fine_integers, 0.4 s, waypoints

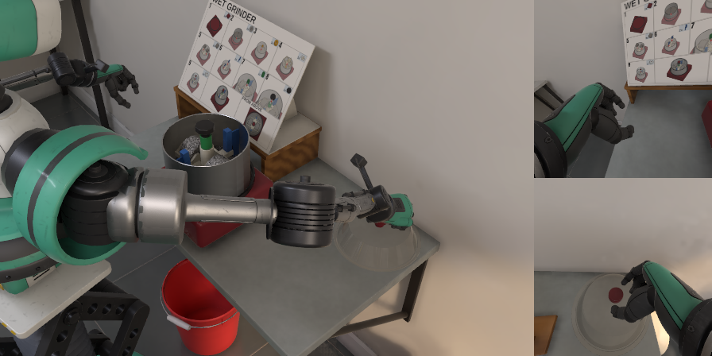R 628 -409 97, 25 36 -90, 82 -58 -1, 30, tips 15 16 125, 16 77 125, 7 44 74, -10 40 66, -21 39 59. L 527 320 196, 31 -29 -91, -92 -33 -20, 24, tips 15 -20 124, 15 -74 125, 6 -43 74, -10 -41 66, -21 -39 60. Base. Camera -285 -747 1050, 60 45 -67, 60 -80 0
62831,-40865,9715,-25500,-13146,-5894,2998,1524,1552,12452,1550,7725,12538,666,4374,7383,-976,4000,6608,-2100,3916,5939,52695,31991,19632,24306,-17820,6618,2407,1513,-1966,12403,1488,-7422,12506,642,-4323,7407,-1004,-4052,6579,-2147,-3879,5970,0,0,0

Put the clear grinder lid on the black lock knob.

63348,-40135,7903,-25602,-13029,-5932,1959,1532,2300,12454,1552,6947,12539,667,4387,7350,-981,4006,6588,-2087,3926,5870,52670,32025,19578,24303,-17821,6624,2421,1522,-1950,12404,1477,-7359,12508,641,-4331,7425,-1007,-4056,6576,-2124,-3877,5980,2,-6,-4
